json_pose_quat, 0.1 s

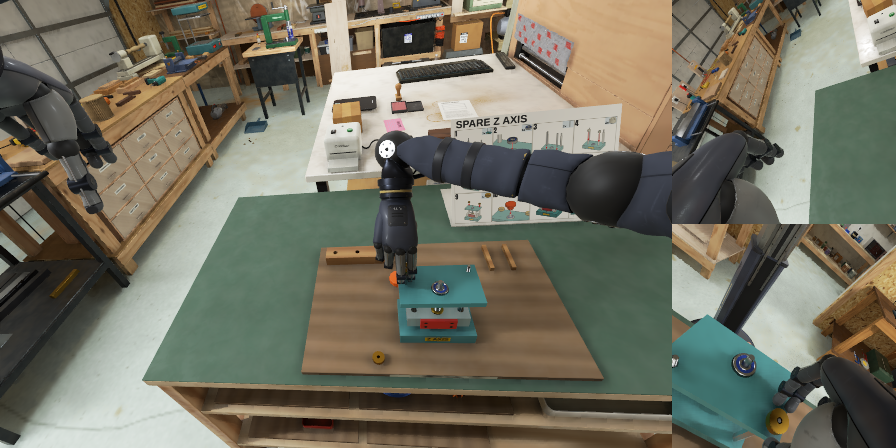R 527 -152 169, 1 0 -100, -84 55 -1, 32, tips 15 23 124, 24 70 126, 6 71 126, -10 41 66, -21 39 59. L 584 221 497, 0 0 -100, -100 0 0, 96, tips 15 12 123, 21 -106 124, 4 -106 125, -13 -107 122, -28 -104 102. Base. Camera 188 97 646, 72 -26 -64, -44 -89 -13
{"right": {"position": [0.527, -0.152, 0.169], "rotation": [0.003, -0.475, 0.880, -0.002], "gripper": 0.032, "thumb": [0.015, 0.023, 0.124], "index": [0.024, 0.070, 0.126], "middle": [0.006, 0.071, 0.126], "ring": [-0.010, 0.041, 0.066], "little": [-0.021, 0.039, 0.059]}, "left": {"position": [0.584, 0.221, 0.497], "rotation": [0.000, 0.707, -0.707, 0.000], "gripper": 0.096, "thumb": [0.015, 0.012, 0.123], "index": [0.021, -0.106, 0.124], "middle": [0.004, -0.106, 0.125], "ring": [-0.013, -0.107, 0.122], "little": [-0.028, -0.104, 0.102]}, "base": [0.000, 0.000, 0.000]}

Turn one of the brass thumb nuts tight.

{"right": {"position": [0.526, -0.152, 0.169], "rotation": [-0.001, -0.471, 0.882, 0.000], "gripper": 0.026, "thumb": [0.015, 0.027, 0.124], "index": [0.024, 0.064, 0.126], "middle": [0.006, 0.066, 0.126], "little": [-0.021, 0.040, 0.059]}, "left": {"position": [0.584, 0.222, 0.497]}}
